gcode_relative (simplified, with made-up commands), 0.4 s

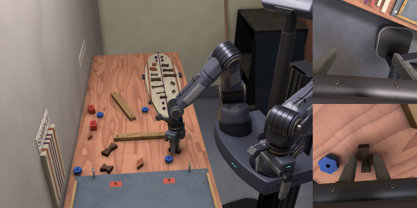R 388 -116 23, 0 0 -100, -73 -69 0, 32. L 299 435 308, 0 0 -100, 0 -100 0, 110. Base. Camera 852 1043 1080, -26 -80 -54, -95 32 -2

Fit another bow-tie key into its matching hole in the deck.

T1 G91 G1 X0.0 Y0.0 Z0.0 A0.0 B0.0 C0.0 S0.5
